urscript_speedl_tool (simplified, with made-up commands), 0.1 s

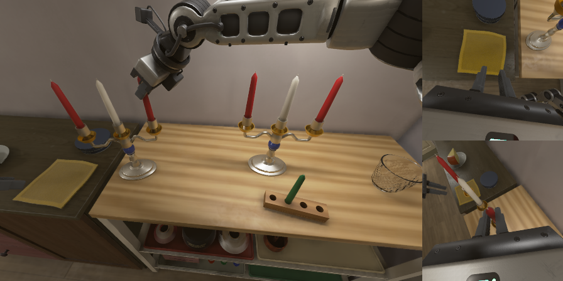R -164 196 390, -64 71 28, 40 0 92, 12. L -484 359 238, 15 83 54, 96 0 -26, 26. Base. Head -5 43. Camera 484, 0 68 74, 100 0 0

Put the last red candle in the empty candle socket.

right: speedl(in_tool([0.000, 0.000, 0.000, 0.00, 0.00, 0.00]), a=5)
right: rq_move(255)
left: speedl(in_tool([0.000, 0.000, 0.000, 0.00, 0.00, 0.00]), a=5)
left: rq_move(194)
set_base([0.000, 0.000, 0.00])
set_head([0.00, 0.00])
